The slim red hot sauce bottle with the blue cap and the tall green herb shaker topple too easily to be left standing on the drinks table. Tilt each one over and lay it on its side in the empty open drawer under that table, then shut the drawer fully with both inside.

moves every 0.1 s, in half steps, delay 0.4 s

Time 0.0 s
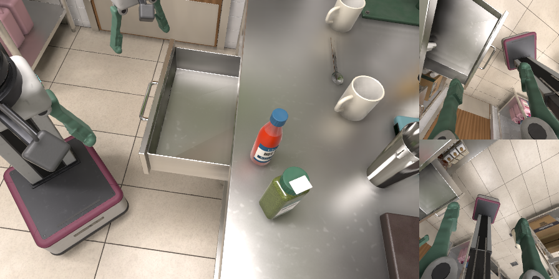C559 R457587290500600500421500438100e399547300 L472620379500600500421500438100e474556438

hold
R500504500 L500504500e500504500
R500516500e500516500 L500516500e500516500
R500532500e501536498 L500532500e500536500
R500546500e501554496 L500546500e502560501
R500548500e501558496 L500548497e502566501
R500548500e501554496 L500548500e502558501
R498540499e500540500 L500540500e500542500
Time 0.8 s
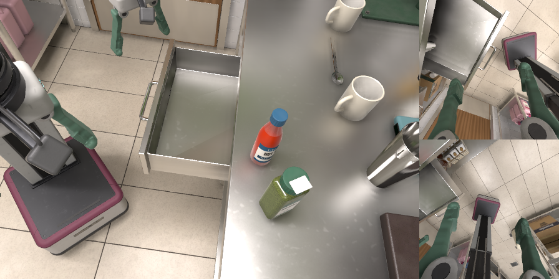C559 R457590290500600500421500438100e399548300 L472623379500600500421500438100e474558438

R497538500e500538500 L497538500e500540500
R497538500e500538500 L498536499e500538500
R500540500e500540500 L500538500e500538500
R500534500e500534500 L500536500e500532500
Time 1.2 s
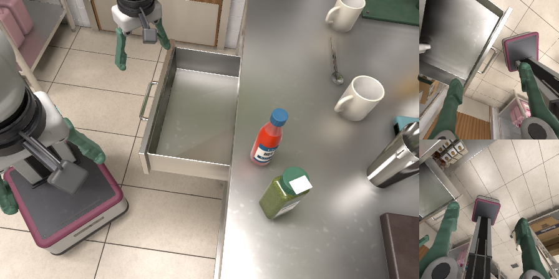C559 R457601290500600500421500438100e400560299 L472633379500600500421500438100e474571438

R500522500e498514506 L500524500e497502498
Le497488498
hold
hold
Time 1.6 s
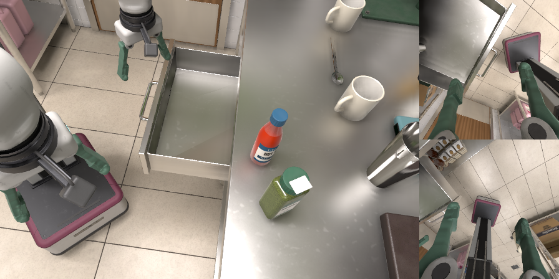C559 R457609290500600500421500438100e400569299 L472642379500600500421500438100e474580438

hold
hold
L521502485493498493489
L542504469485494487500
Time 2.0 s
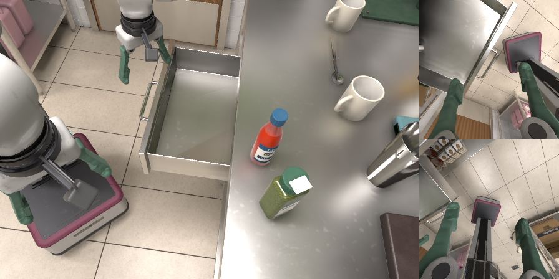C559 R457611290500600500421500438100e399570300 L472643379500600500421500438100e474580438

L558504458480492480500
L568502453478492476500
L571498453476492475500
L571494453474492474500
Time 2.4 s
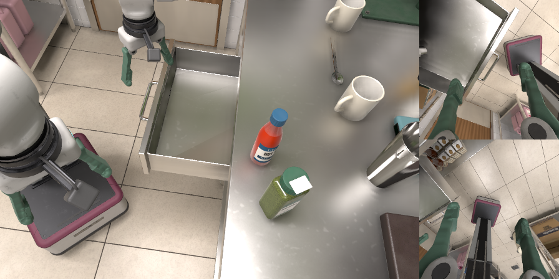C559 R457611290500600500421500438100e399570300 L475644377504600496422501437100e474580438

L573492454474492474500
L573490454476490472500
L572486456476490472500
L570484457476492472500
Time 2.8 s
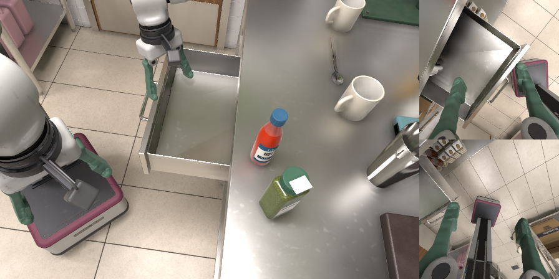C559 R457611290500600500421500438100e399570300 L489644367520596481426502432089e475587437

L565486461476492472500
L559488463476492472500
L552494469476492472500
L547498472474492474500
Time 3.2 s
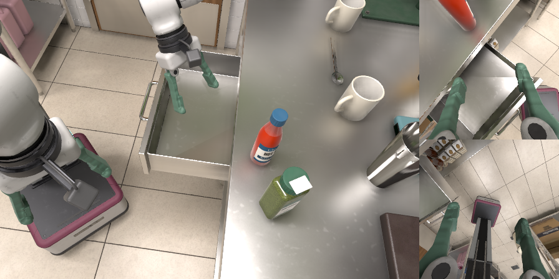C559 R457611290500600500421500438100e399570300 L505642358540585466432503427089e476594436

L546498477474494474500
L547496480476494475500
L542494486479494478500
L534494490484496481500
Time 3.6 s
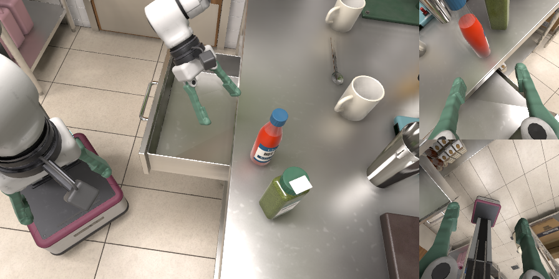C559 R457611290500600500421500438100e399570300 L518640350557568455437502423089e476601434

L519496494491498489500
L506498499496500495500
hold
hold
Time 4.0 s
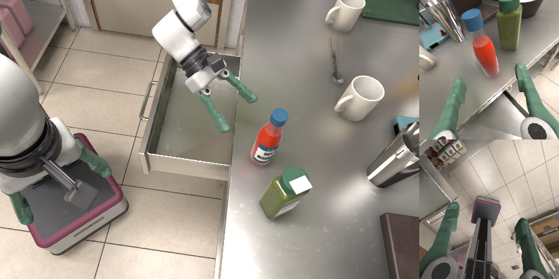C559 R457611290500600500421500438100e399570300 L528639346570550448440500420089e475609433

L523512482500500500484
L546526464
L553534457
L552534459
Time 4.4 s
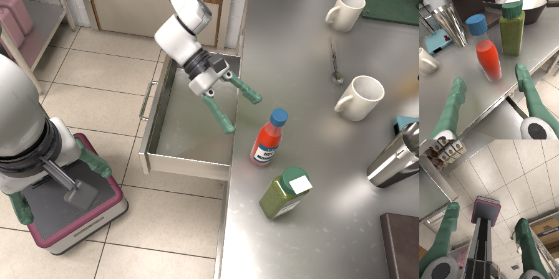C559 R457611290500600500421500438100e399570300 L529639346571545447440500420089e474611433

L542528466500500500473
L528520476
L514510488
hold
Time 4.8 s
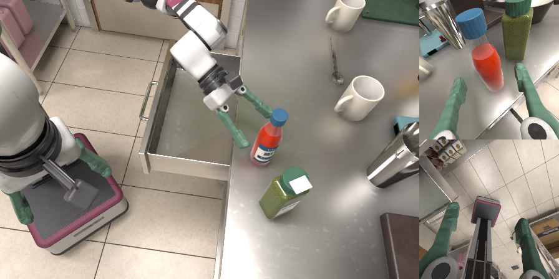C559 R457611290500600500421500438100e399570300 L539644339571546447440500420084e474621424

hold
L500500500500500500481
hold
hold
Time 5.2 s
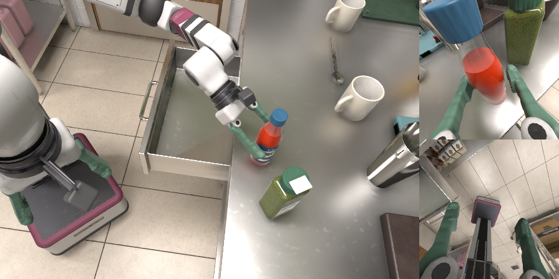C559 R457611290500600500421500438100e399570300 L544648334571546447440500420060e474627415

hold
hold
L500498500500500500492
L500496500
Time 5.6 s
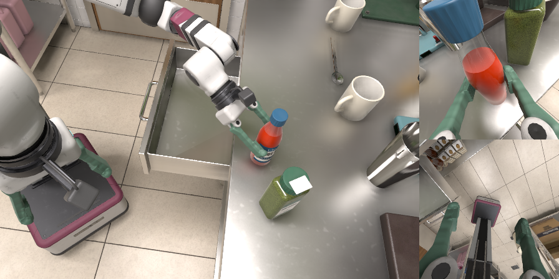C559 R457611290500600500421500438100e399570300 L544648334571546447440500420049e474627415

L500486500
L500474500
L497460500
L497452500
L497466500
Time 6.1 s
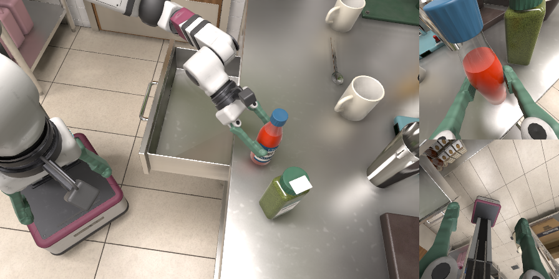C559 R457611290500600500421500438100e399570300 L544648334571546447440500420047e474627415

L497486500500500497500
hold
L500498500
L497498500499498502500
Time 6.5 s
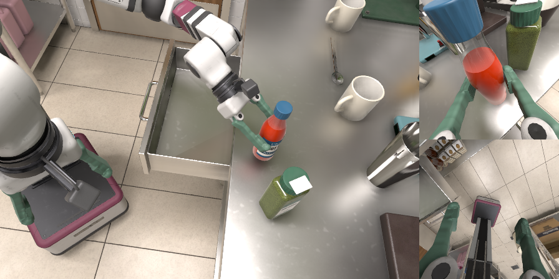C559 R457611290500600500421500438100e399570300 L544641334571546447440500420047e477622416

L485496511497494508500
L470494521495488514500
L469496522492482519500
L474502523490478525500
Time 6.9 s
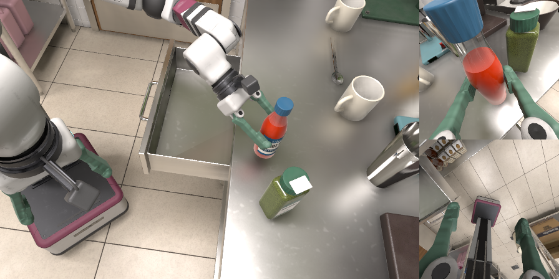C559 R457611290500600500421500438100e399570300 L544639334572545447440500420047e477622416

L478508521490476527500
L479510519490476527500
L477512518488476526500
L476512520490476525500
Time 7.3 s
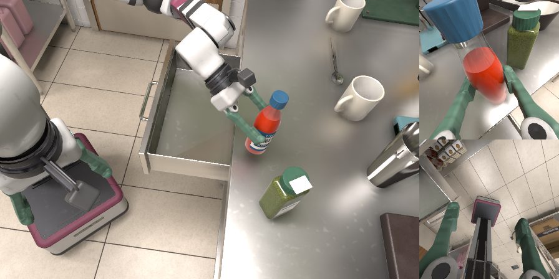C559 R457611290500600500421500438100e399570300 L540639338571550451448491415047e477620419

L475514521491476526500
L475516521490476527500
L475518521488476526500
L473520520490476525500
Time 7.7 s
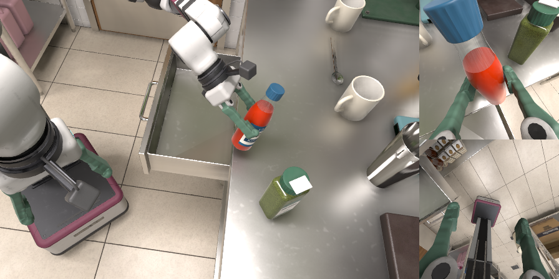C559 R457611290500600500421500438100e399570300 L535642342568561459468475409047e477618420

L472522522491476526500
L472522522490476527500
L472522522490476527500
L472524522491476526500
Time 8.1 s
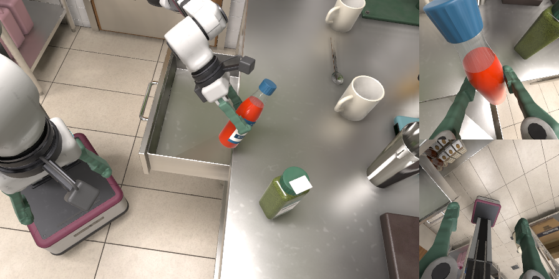C559 R457611290500600500421500438100e399570300 L530646347562571466491463407047e477617422

L470526521490476525500
L470526521488476526500
L472526519488476526500
L470526518490476525500
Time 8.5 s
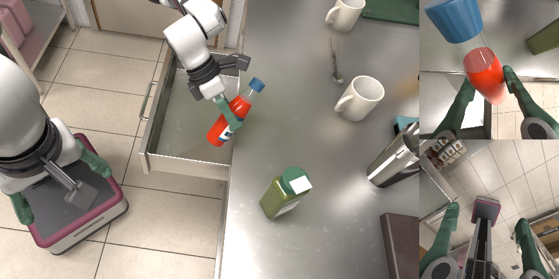C559 R457611290500600500421500438100e399570300 L524651351552580471516457411047e477616424

L470526518491476526500
L470526518491476526500
L471528516490476525500
L471528516490476525500
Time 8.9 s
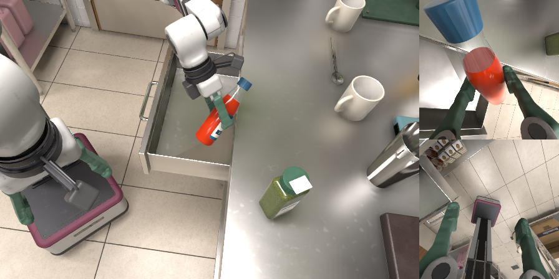C559 R457611290500600500421500438100e399570300 L518657356541587473541456420047e475616427

L471528516488476526500
L472528514488476526500
L472528512490476525500
L473528510490476525500
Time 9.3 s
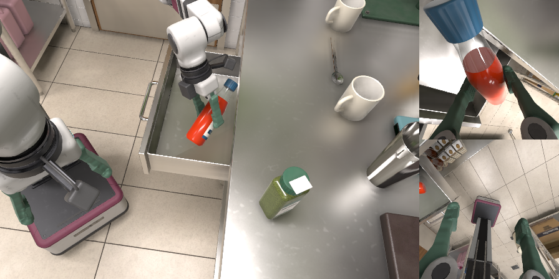C559 R457611290500600500421500438100e399570300 L512664359529592472563460433047e473617430

L473530510490476525500
L474530508490476525500
L475530507490476525500
L478530506490476525500
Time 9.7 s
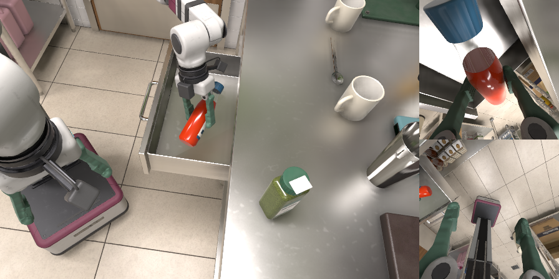C559 R457611290500600500421500438100e399570300 L506671363516594469581470450047e470619433

L476532505490476525500
L476536505489476522500
L475548504493482517500
L476558502495488511500
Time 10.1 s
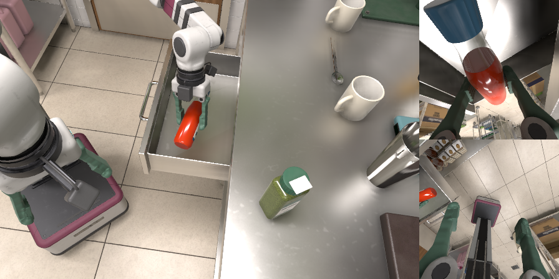C559 R457611290500600500421500438100e399570300 L500678364504593463593483469047e467623435

L482560502496494505500
L487556501
L493546500
L497532500
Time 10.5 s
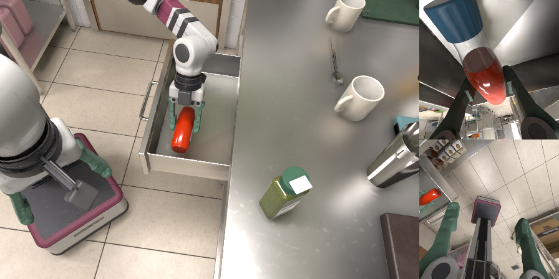C559 R457611290500600500421500438100e399570300 L495687365496590456599498486047e461629436

L500514500
L500502500
hold
hold
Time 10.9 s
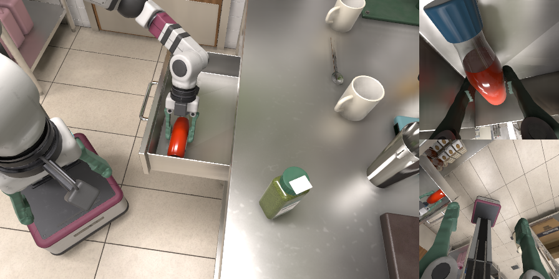C559 R457611290500600500421500438100e399570300 L492700365495589454599500488047e456637433

hold
hold
hold
L497496500
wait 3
L500500500500500500513
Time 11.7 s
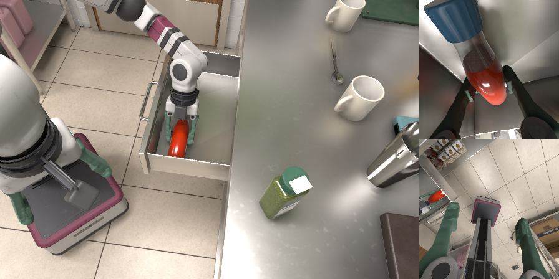C559 R457611290500600500421500438100e399570300 L492702365495589455599500488047e455638432

hold
hold
hold
hold
hold
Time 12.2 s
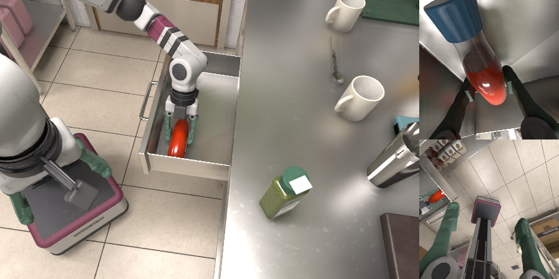C559 R457611290500600500421500438100e399570300 L492702365495589455599500488047e455638432

hold
hold
hold
hold
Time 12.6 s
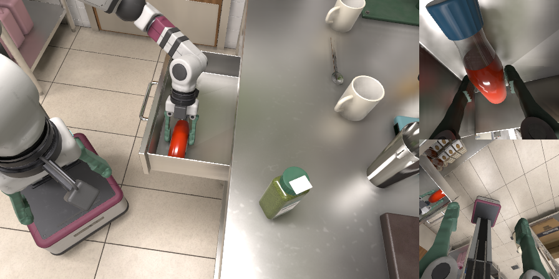C559 R457611290500600500421500438100e399570300 L492702365495589455599500488059e455638432

L503474500
L505446496
L513428485496498499500
L521420471491496499540
L528418458484494495500
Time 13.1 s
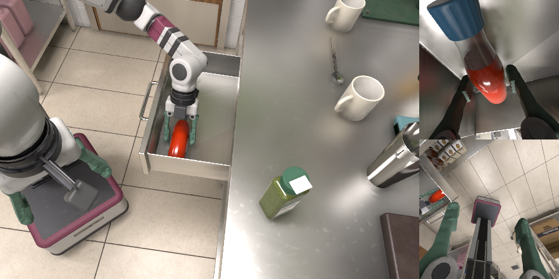C559 R457611290500600500421500438100e399570300 L492701365495589455599500488060e455638432

L534422450477492494500
L540424445475490494500
L543426444474488496500
L545430444475488497500
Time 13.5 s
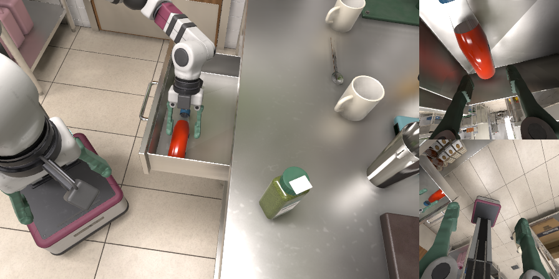C559 R457611290500600500421500438100e399570300 L496685361497587451600498490060e461631435

L548432444478488496500
L553434444480486498500
L556436447481484499500
L558436448481482499500
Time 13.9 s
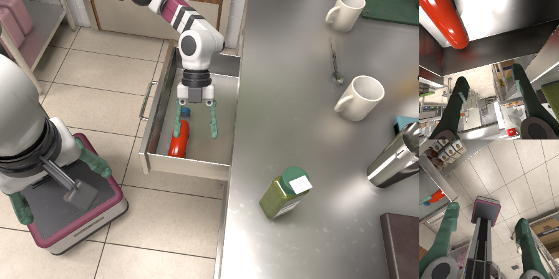C559 R457611290500600500421500438100e399570300 L505668349504576436600493499083e466626433

L561438450483480500500
L564442452484476501500
L566446454486474502500
L565454458488474503500
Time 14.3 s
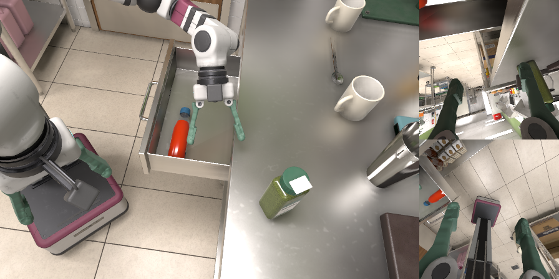C559 R457611290500600500421500438100e399570300 L517654337513566426599493511100e472625425

L559464463489474502500
L551478468494480501500
L540490472497488500500
L523498482
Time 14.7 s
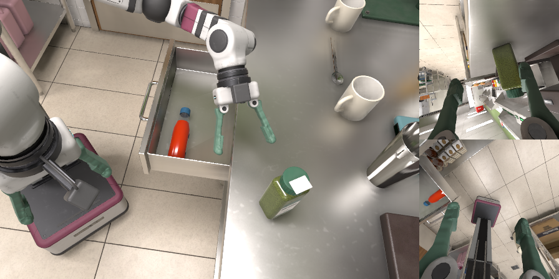C559 R457611290500600500421500438100e399570300 L531641327525558422596497529100e477623414

L506502495
L499502502500498500500
hold
hold
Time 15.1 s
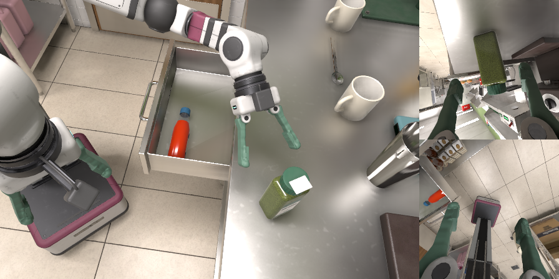C559 R457611290500600500421500438100e399570300 L541637320534554423592500540100e480620403

L507512483500500500485
L517524466500502500500
L520532455
L522534452
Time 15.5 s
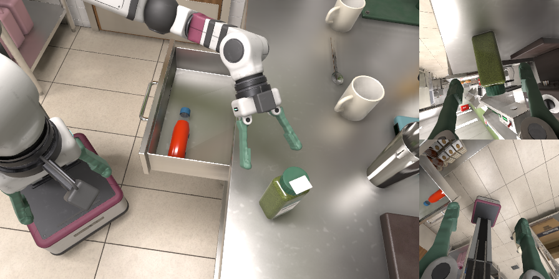C559 R457611290500600500421500438100e399570300 L541637320534554423591500541100e481621402

L520532455
L515526462501500498481
L511520471
L509514477
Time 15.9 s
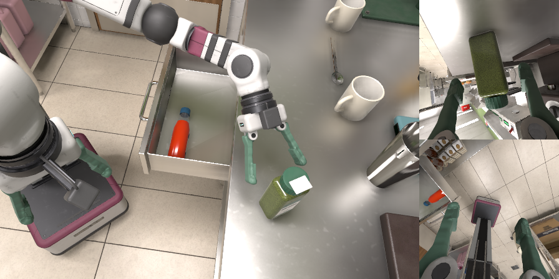C559 R457611290500600500421500438100e399570300 L545643312533554423592501540096e481621393

L507510487
hold
hold
L499498502500500500483
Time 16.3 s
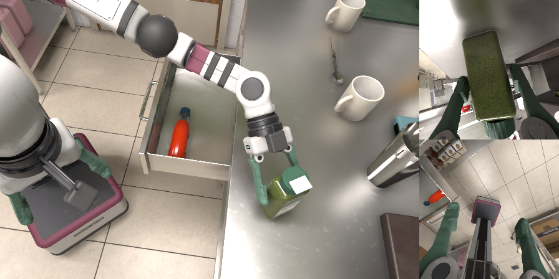C559 R457611290500600500421500438100e399570300 L548648304533555423592500539073e480618380

hold
hold
hold
hold
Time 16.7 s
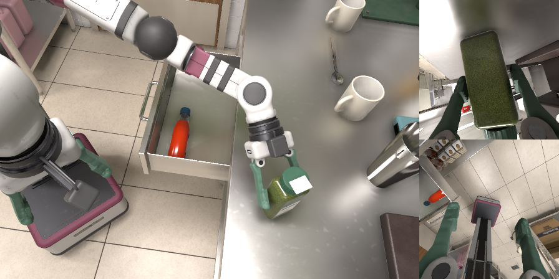C559 R457611290500600500421500438100e399570300 L549649303533555423592500540073e480617377

hold
hold
hold
L500498500
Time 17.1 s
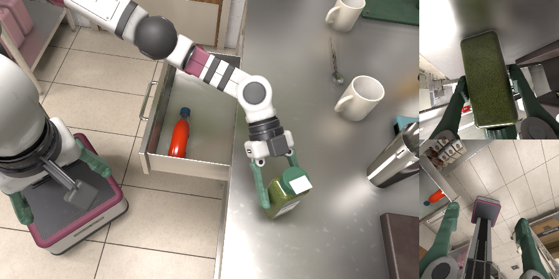C559 R457611290500600500421500438100e399570300 L549649303533555423592500540067e480617378

L500488500500500500490
L500474500
L500456500
L496448502
L496462502
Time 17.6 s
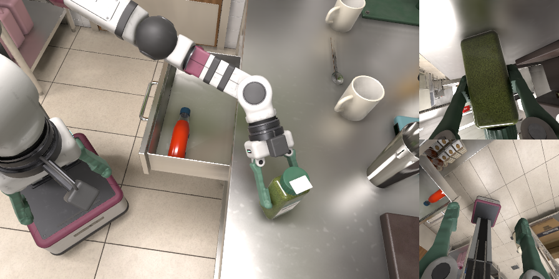C559 R457611290500600500421500438100e399570300 L549649303533555423592500540063e480617378

hold
hold
hold
hold
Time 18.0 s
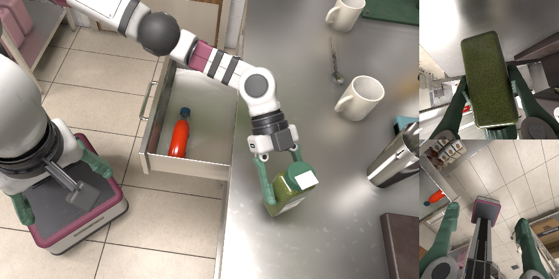C559 R458611290500600500421500438100e399570300 L549642303533555423592500540063e481615380

hold
hold
hold
hold
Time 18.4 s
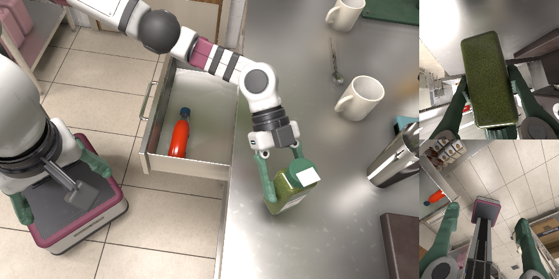C559 R457611290500600500421500438100e399570300 L549640303533555423592500540063e482615380

L497496500
hold
hold
L488492513497494508500
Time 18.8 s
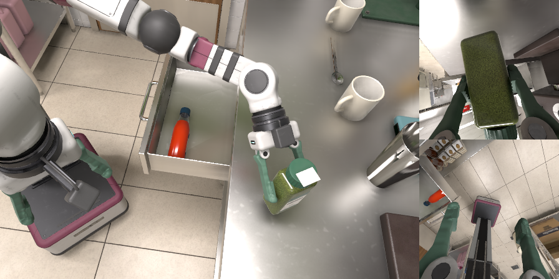C559 R457611290500600500421500438100e399570300 L549640303533555423592500540063e482615380

L480488525494486515500
L474492528494482523500
L474494526493480527500
L477496525492480529500
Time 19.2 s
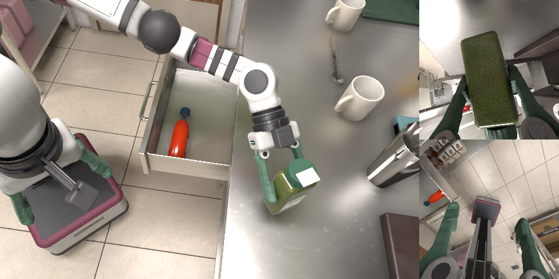C559 R457611290500600500421500438100e399570300 L548640304533555423592501540063e482615380

L476500522493480530500
L478500521493478530500
L476500522493478530500
L475500524493478530500
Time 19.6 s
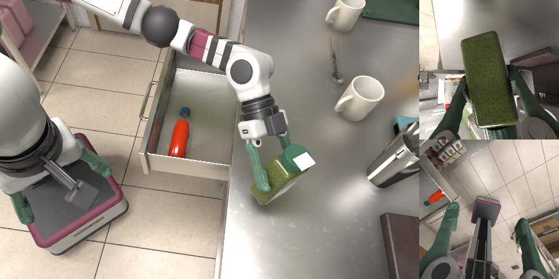C559 R457611290500600500421500438100e399570300 L544639309534557425583519552063e481619389

L474502526495480531500
L473504527496480529500
L473504527496478529500
L473506527496478529500
